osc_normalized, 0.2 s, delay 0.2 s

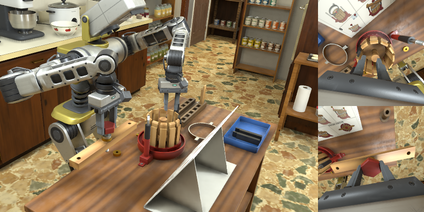R 386 -393 278, 0 0 -100, -3 -100 0, 48. L 429 -19 209, 0 0 -100, -78 -63 0, 31. Base. Camera 891 -1066 764, -40 81 -44, 88 47 7

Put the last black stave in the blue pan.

[0.000, 0.000, 0.000, 0.000, 0.000, 0.000, 0.31, 0.023, 0.021, -0.138, -0.005, 0.002, -0.033, 0.44, 0.000, 0.000, 0.000]
